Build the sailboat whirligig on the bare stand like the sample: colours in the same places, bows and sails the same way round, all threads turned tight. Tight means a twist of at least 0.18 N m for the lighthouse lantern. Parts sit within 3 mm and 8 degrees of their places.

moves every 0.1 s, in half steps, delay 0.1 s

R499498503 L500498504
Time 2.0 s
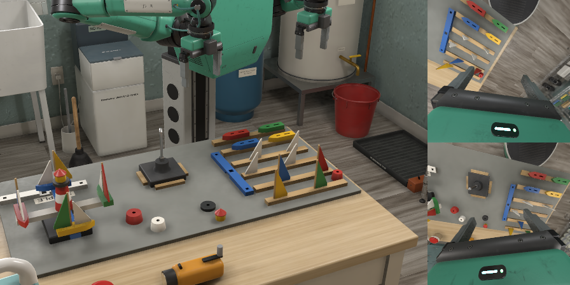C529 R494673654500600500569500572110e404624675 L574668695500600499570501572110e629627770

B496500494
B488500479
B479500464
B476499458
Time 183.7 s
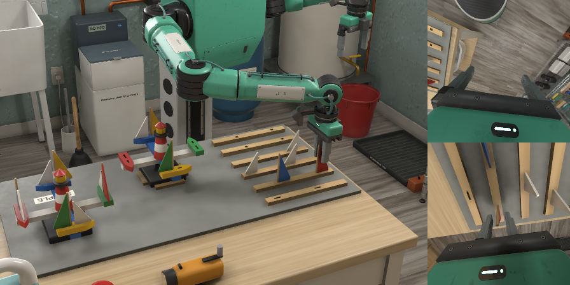C529 R582731650500600500457500590028e489673656 L618688752500600500578500563110e652650838

R498514501
R498504501500500500472
hold
R496498502
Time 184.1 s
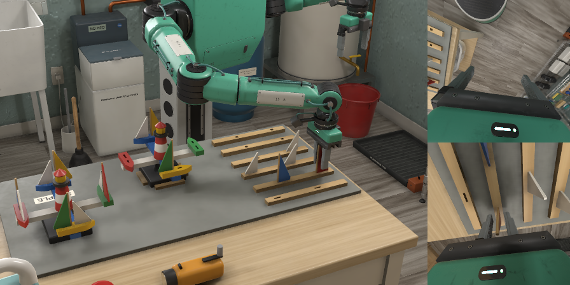C529 R583736650500600500457500590028e489676656 L618688752500600500578500563110e652650838

hold
R497496499
R498480501
R496462502
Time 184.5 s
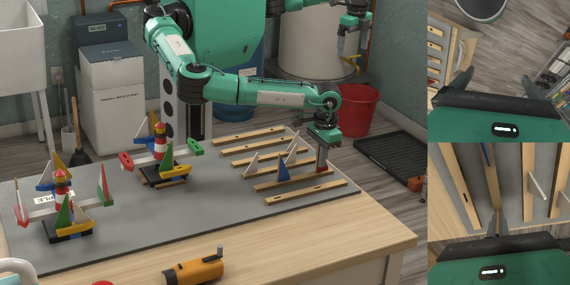C529 R582736650500600500457499590003e489676656 L618688752500600500578500563110e652650838

R488446502500506500500
R473440501500512500500
R446448502500524500500e450474484
R422462504500538500500
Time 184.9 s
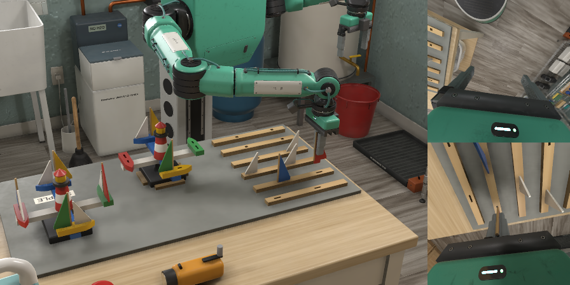C529 R579725650500600500463500593003e486671655 L618688752500600500578500563110e652650838

R404472505500546500500
R397472504500550500500
R395472505503552501500
R394472506503552501500e403486494
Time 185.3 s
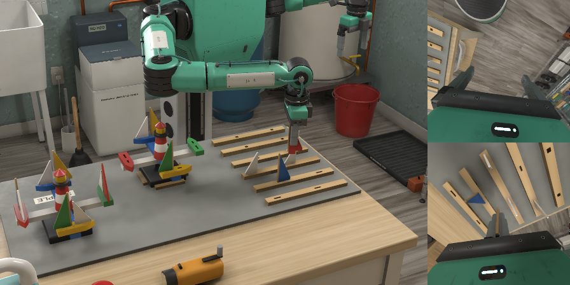C529 R558718651501600499498501600003e467668651 L618688752500600500578500563110e652649838

R394474506501552502500
R394476506500552500500
R394482506500552500500
R391488505503554501500
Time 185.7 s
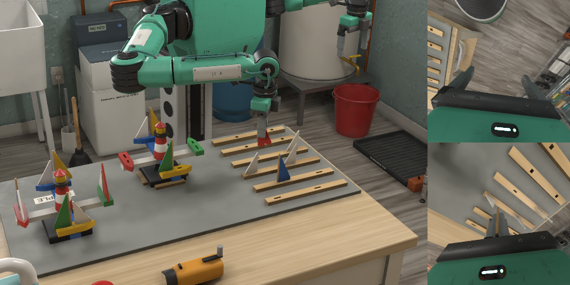C529 R536713652501600499536500593003e445666651 L618688752500600500578500563110e652650838

R391494505503554501500
R391496505501552502500
R392496507501552502500
R396498507500552500500
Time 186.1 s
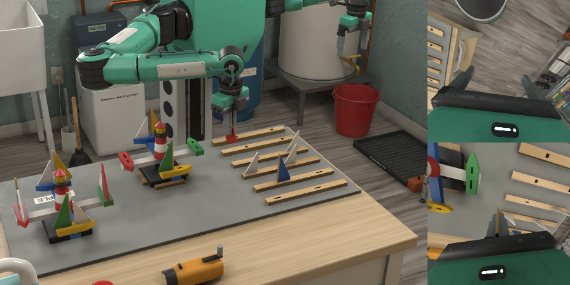C529 R512712653501600500570500572003e422666656 L618688752500600500578500563110e652650838

R407498505500546500500
R425498505501538502500
R450504505501524502500
R474510503500512500500
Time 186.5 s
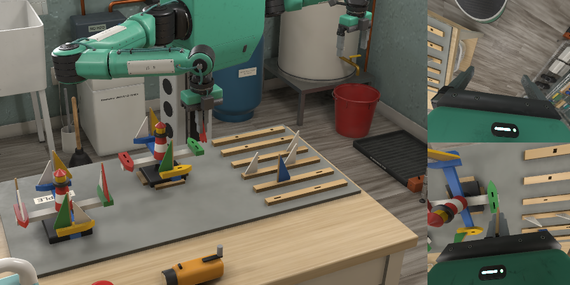C529 R494712653501600500589499546003e403666665 L618688752500600500578500563110e652650838

R489508501500506500500
R496502502
hold
hold
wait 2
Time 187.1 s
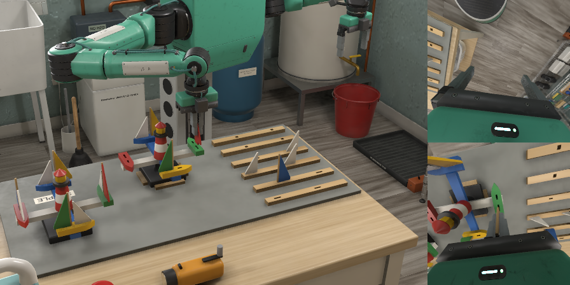C529 R492714653501600500591499542003e399666668 L618688752500600500578500563110e652650837

R502498504
hold
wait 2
R499502503
R497508504
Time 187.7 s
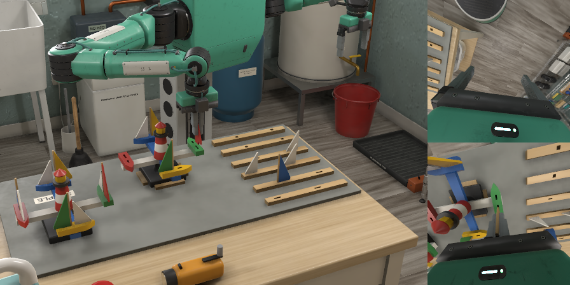C529 R492714654501600500591499542003e400666667 L618688752500600500578500563110e652650837

R497510504
R498512501
R498512501
R498512501e505496497
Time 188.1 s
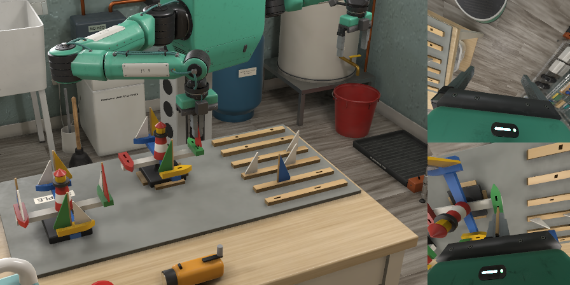C529 R492716654501600501591499542003e399667668 L618688752500600500578500563110e652650837

R499508503
hold
hold
hold
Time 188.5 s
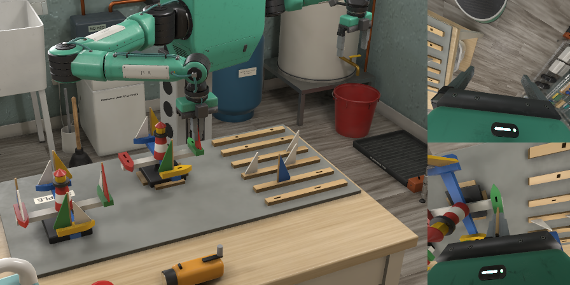C529 R492718654501600500591499542003e399666668 L618688752500600500578500563110e652649837

R499502503
R498506501
R500506500
R501504502500500500513
hold
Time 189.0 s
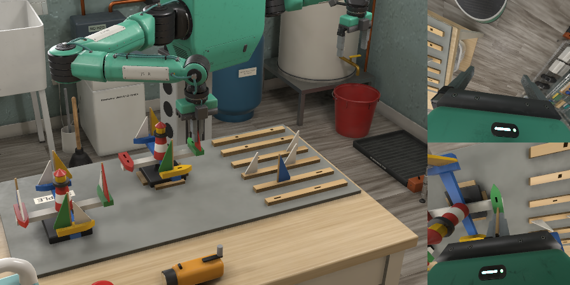C529 R492720654501600501591499542003e399666668 L618688752500600500578500563110e652649837

R499500503
hold
R499494503
R499478503
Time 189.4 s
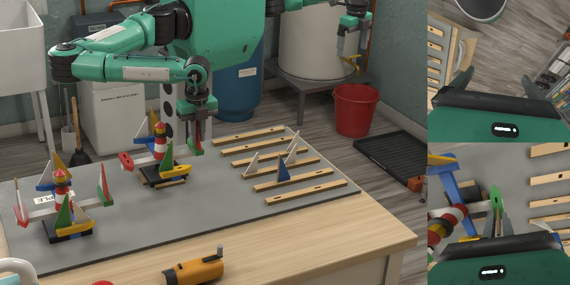C529 R492720654500600501591499542016e399666668 L618688752500600500578500563110e652649837

R499458503
R501434502
R501414502
R505412502501498502500
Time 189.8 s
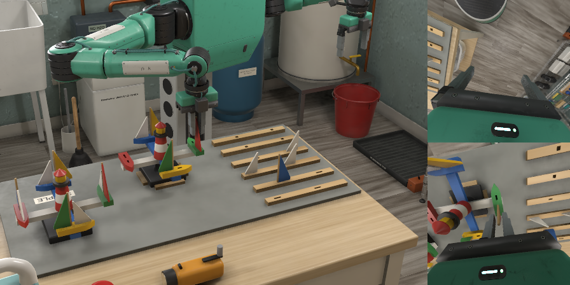C529 R492712654501600500591499542016e399665667 L618688752500600500578500563110e652649837

R514424504501492502512
R533460507500478500500
R554496507499466498500e551490472
R576518510500452500500
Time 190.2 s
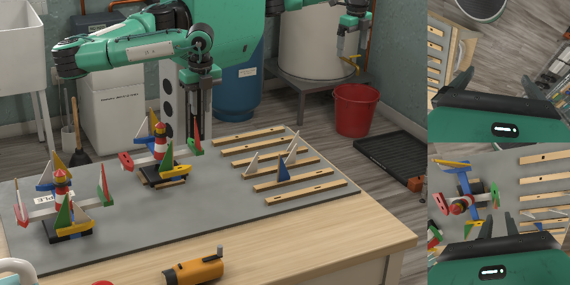C529 R494697654500600501588500547028e405662664 L618688752500600500578500563110e652649837

R594528513498442501500
R603534512499436498500
R603534514499434498500
R602534515499434498500
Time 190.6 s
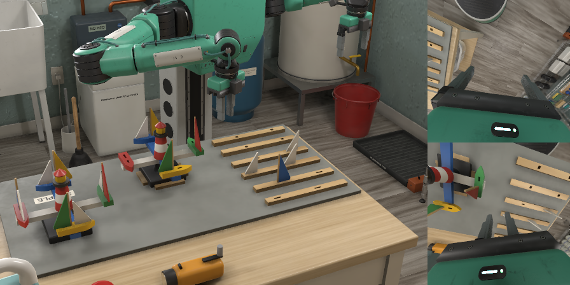C529 R512702656500600500564500577028e423662656 L618688752500600500578500563110e652649837

R602532515499436498500e602512478
R601532513499436498500e603508484
R603532512499434498500
R601534513499434498500
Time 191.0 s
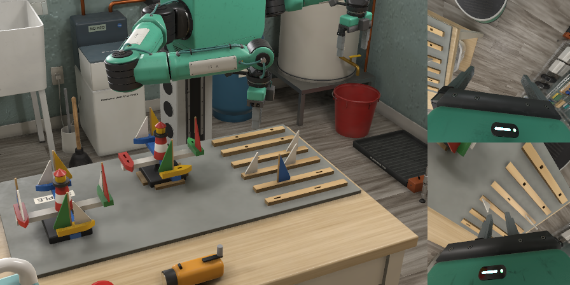C529 R535709659500600501520499598028e445665651 L618688752500600500578500563110e652649837

R598534512499438498500
R581534510499448498500
R561536508499460498500
R534540504499476498500
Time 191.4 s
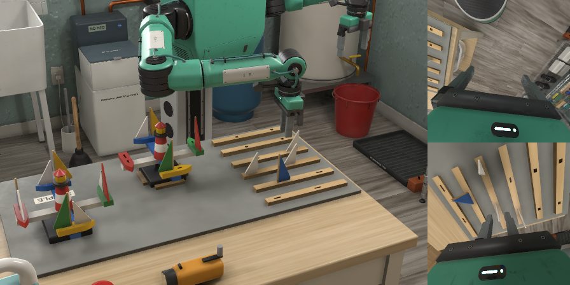C529 R558718661500600501469499595028e466669651 L618688752500600500578500563110e652649838

R513540502497490499500
R500524500e510506501
hold
R498498501
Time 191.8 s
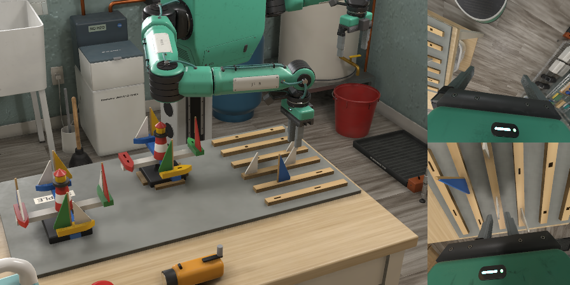C529 R564726662500600500458500591028e471672651 L618688752500600500578500563110e652650838

R498498501502500499500
hold
hold
hold
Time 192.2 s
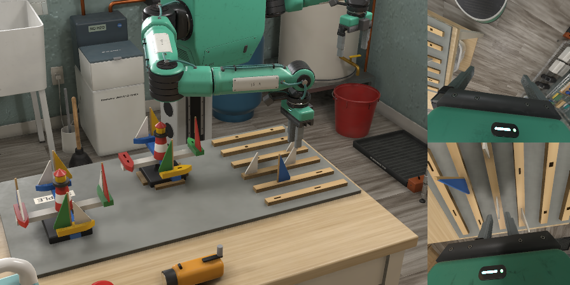C529 R564726662500600500458500591028e470672651 L618688752500600500578500563110e652650838

hold
hold
R496498500
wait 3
R498510501
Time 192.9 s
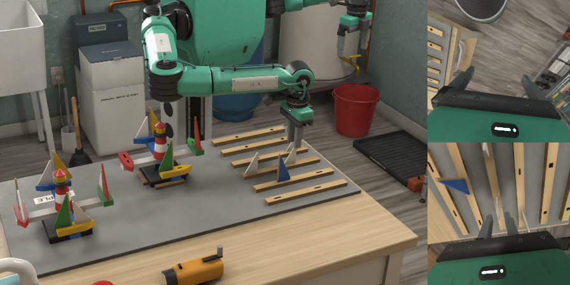C529 R563726662500600500458500591028e470672651 L618688752500600500578500563110e652650838

R498524501498500501500
R498536501
R498540501
R496534502
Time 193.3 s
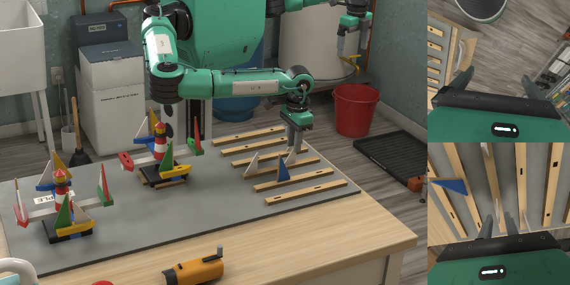C529 R563731662500600500458500591028e470674651 L618688752500600500578500563110e652650838

R498524501
R498514501
R498506501500498500472
hold
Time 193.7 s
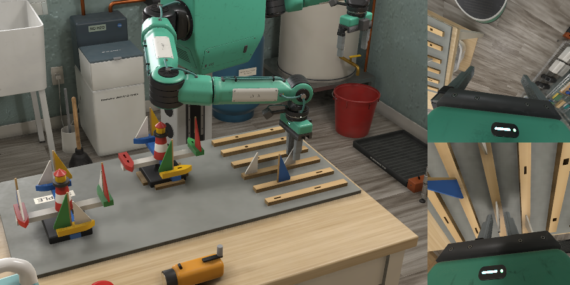C529 R563737662500600500458500591028e470677652 L618688752500600500578500563110e652650838

hold
hold
R498494501
R498480501
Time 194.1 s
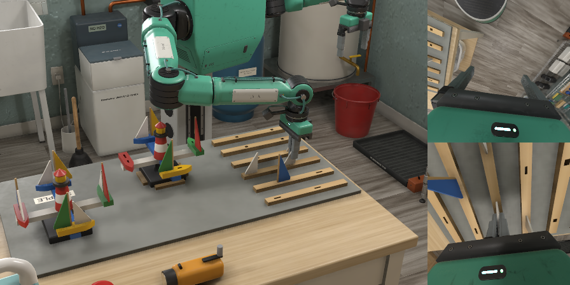C529 R563737662500600500457500590003e471677652 L618688752500600500578500563110e652650838

R496462502500502500500
R489446501500506500500
R478438501500512500500e484468495
R454446503500526500500
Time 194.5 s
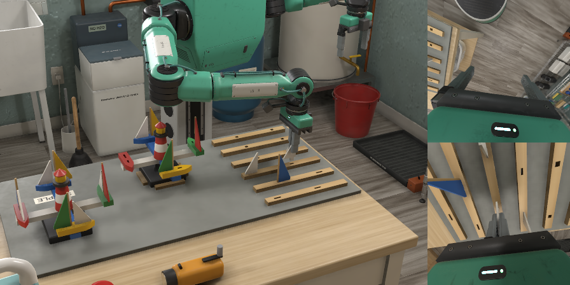C529 R563730662500600500459500591003e470674651 L618688752500600500578500563110e652650838

R430458502500540500500
R411462501502550499500
R403462503502556499500
R401462502500558500500
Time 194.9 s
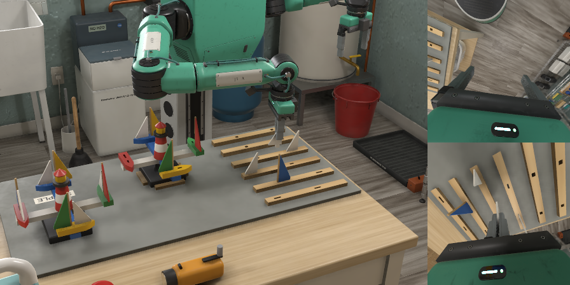C529 R552721662500600499480501598003e456670650 L618688752500600500578500563110e652649838

R402462504501560502500e409480509 Le500498496
R402462504501560502500
R401462502501558502500
R401462502501558502500
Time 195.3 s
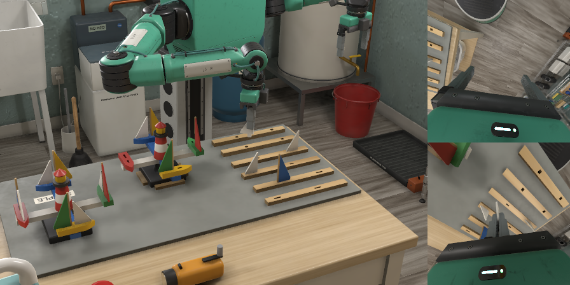C529 R528712662500600500530500596003e435666652 L618688752500600500578500563110e652649838

R401462502500558500500
R402460504500558500500
R402464504503558501500
R409478504503554501500
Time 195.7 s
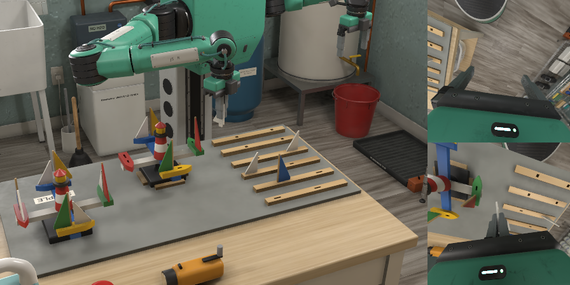C529 R506704663500600499567500574003e414663659 L618688752500600500578500563110e652649838

R421496502501548502500
R442530502498534501500
R464558501500520500500
R483560502500510500500
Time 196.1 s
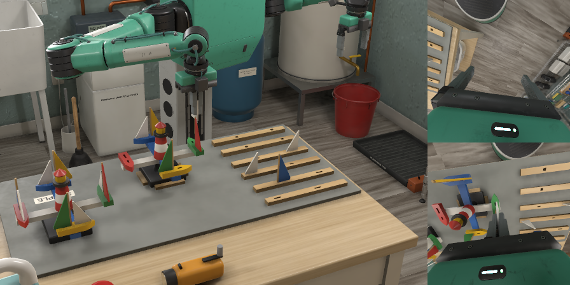C529 R490704663500600500589500546003e398664669 L618688752500600500578500563110e652649838

R494544501
R499522503
R499506503
R499500503500500500500
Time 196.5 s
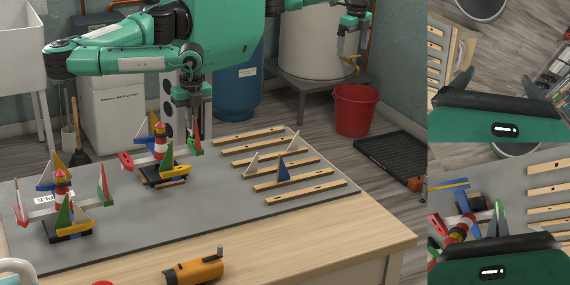C529 R487714663500600500591500542003e395666671 L618688752500600500578500563110e652649837

hold
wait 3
R501498502
hold
R501498502
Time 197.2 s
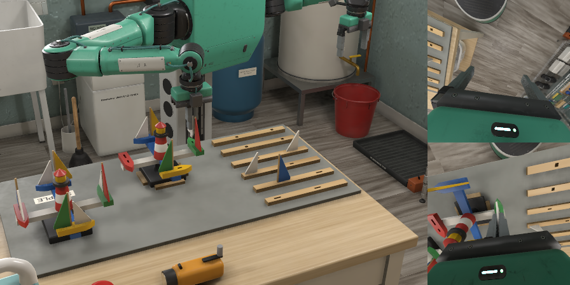C529 R488714663500600500591500542003e395666671 L618688752500600500578500563110e652649837

hold
hold
R503500494
R505502488
R504504491
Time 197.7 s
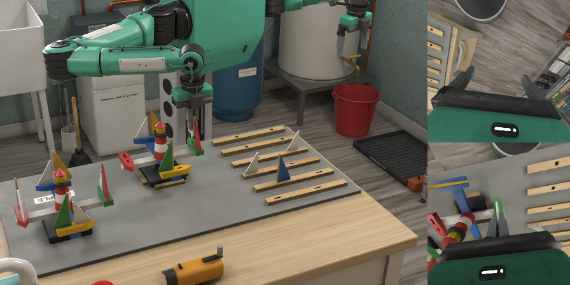C529 R488715662500600500591500542003e395666671 L618688752500600500578500563110e652649838

R501504497
R498506501
R497510504
R499514503
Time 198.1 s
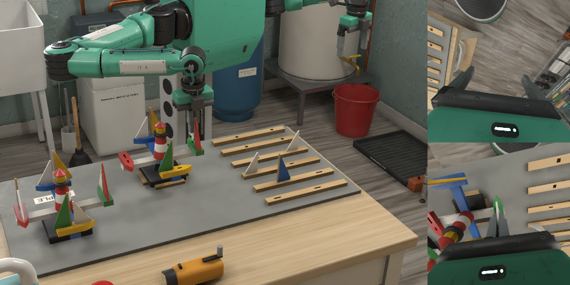C529 R489716661500600500591500542003e396666670 L618688752500600500578500563110e652649837

R499514503
hold
hold
R500498500
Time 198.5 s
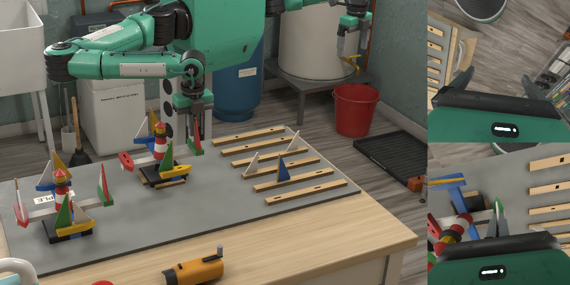C529 R489719661500600500591500542003e396667670 L618688752500600500578500563110e652649838

hold
R499500503
R499504503
R499506503
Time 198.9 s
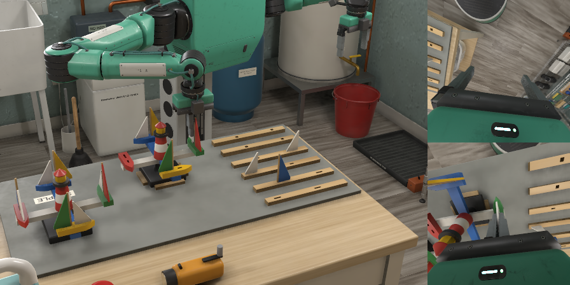C529 R489719661500600500591500542003e396667670 L618688752500600500578500563110e652649838

R499506503
R499504503498500501513
hold
hold
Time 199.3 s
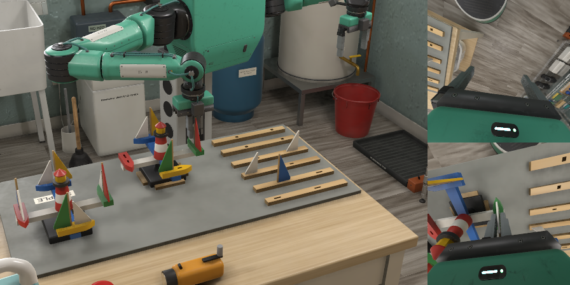C529 R489720661500600500591500542016e396667670 L618688752500600500578500563110e652649838

hold
R498494501
R498480501
R501460502e504488495
R501436502e506482494
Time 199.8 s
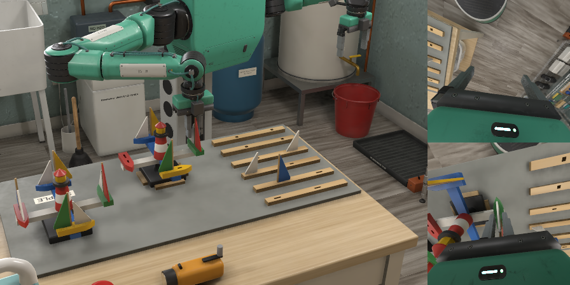C529 R488719661500600500591500542016e396667670 L618688752500600500578500563110e652649838

R501416502e508480493 Le499498498
R503412505502498499500
R510418506500494500500
R528452510500482500500
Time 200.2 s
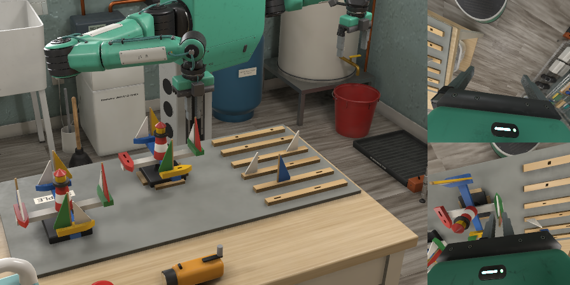C529 R489705661500600500591500542016e397663669 L618688752500600500578500563110e652649838

R550488516500472500512
R573512521500460500500
R590522526500450500500
R596528529500444500500
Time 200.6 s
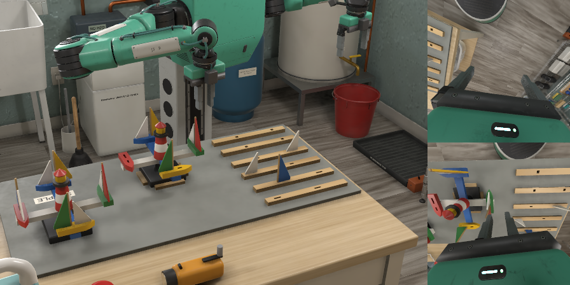C529 R499698664500600500580500560028e408662662 L618688752500600500578500563110e652649838

R599530530500442500500e603506459
R597530531500444500500e605506467 Le502508495
R597528531499444498500e604508473
R598528528499444498500
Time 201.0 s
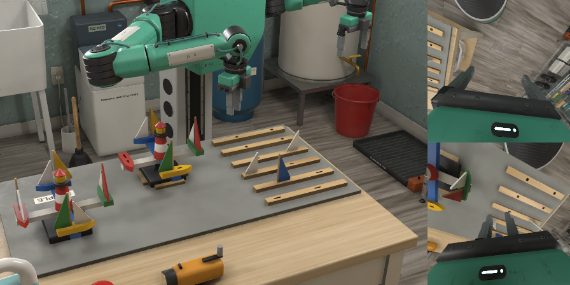C529 R521704670499600500548500588028e430663653 L618688752500600500578500563110e652649837

R598528528499444498500
R598530528499442498500
R598528528499442498500
R596528529500444500500
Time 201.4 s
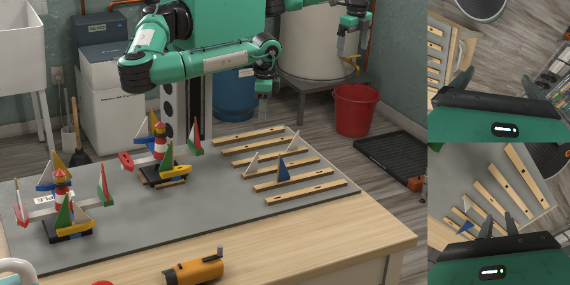C529 R542711676500600500506500600028e453666650 L618688752500600500578500563110e652650837

R593530529500446500500e599508510
R580532525499454498500
R560534517499464498500
R533538509499480498500
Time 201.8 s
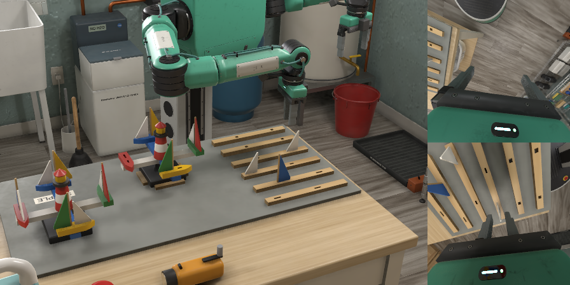C529 R563718681499600500467500594028e475669652 L618688752500600500578500563110e652650837

R511538503499492498500
R498524501
hold
hold
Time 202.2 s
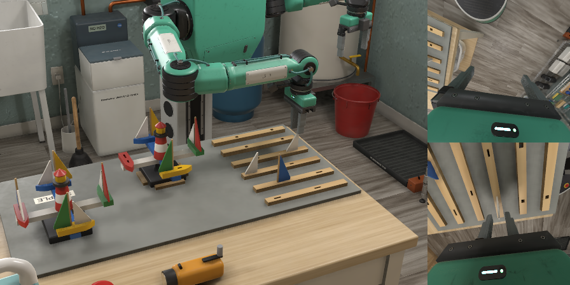C529 R568726683500600499458500591028e479673653 L618688752500600500578500563110e652650838

R498498501
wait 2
R497498499
R495498498
hold
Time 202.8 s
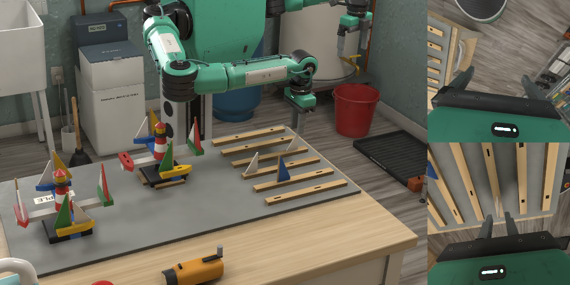C529 R568726683500600499458501591028e479673653 L618688752500600500578500563110e652650838

hold
hold
R498512501
R498526501502500499500
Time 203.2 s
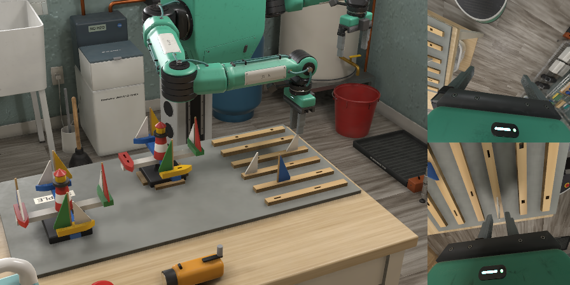C529 R567726682500600499458501591028e479673653 L618688752500600500578500563110e652650838

R496536502
R496540500
R498534501500498500500
R498526501
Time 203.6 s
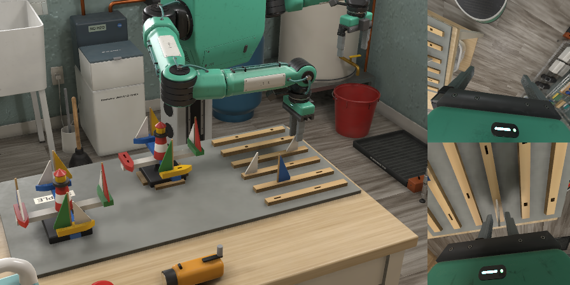C529 R567733683500600500458500591028e478677653 L618688752500600500578500563110e652650838

R498514501
R498506501500500500472
hold
hold
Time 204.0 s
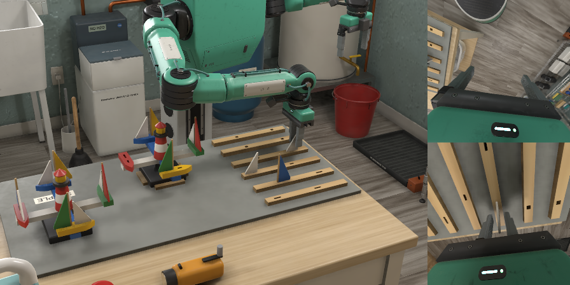C529 R567737683500600500457500590027e478679654 L618688752500600500578500563110e652650838

hold
R497494499
R497478499
R496460500500502500500
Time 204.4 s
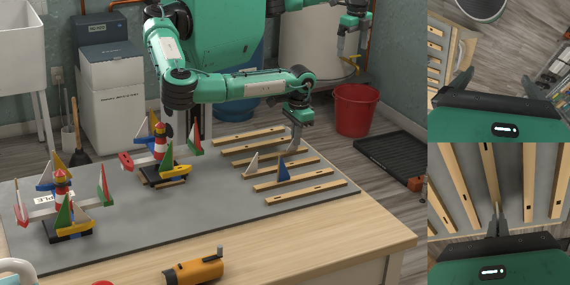C529 R567737683500600500457500590003e478679654 L618688752500600500578500563110e652650838

R489448497500508500500e495470496
R481442490500518500500
R465458478500536500500
R449478466500552500500
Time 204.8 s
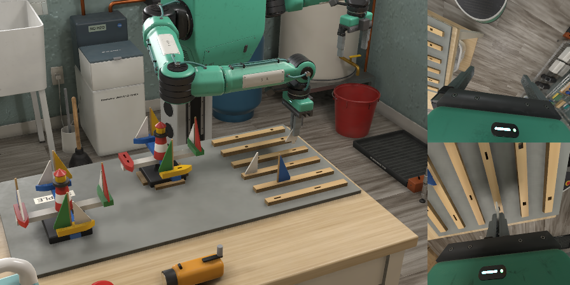C529 R565727681500600500463500593003e476673652 L618688752500600500578500563110e652650838

R438488461500562500500
R434488459500566500500
R434488459500568500500
R434488459500568500500e430490497
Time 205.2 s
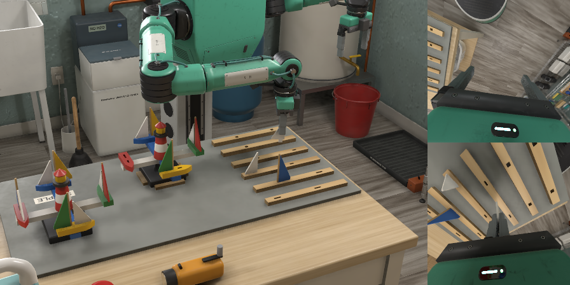C529 R555723674500600500501500600003e463672651 L618688752500600500578500563110e652650838

R435488456500568500500
R435486456500568500500
R434488459500568500500
R434488459500568500500
